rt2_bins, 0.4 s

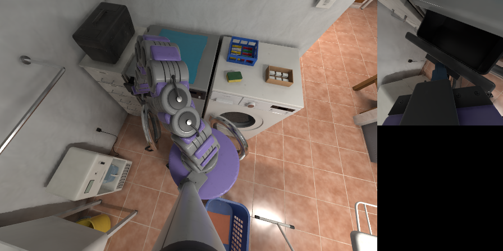R 650 -62 801, 60 4 -80, -30 -91 -27, 0. Camera 12 100 1557, 24 -27 -93, -73 -68 0

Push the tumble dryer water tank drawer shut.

0 151 87 127 121 122 114 255
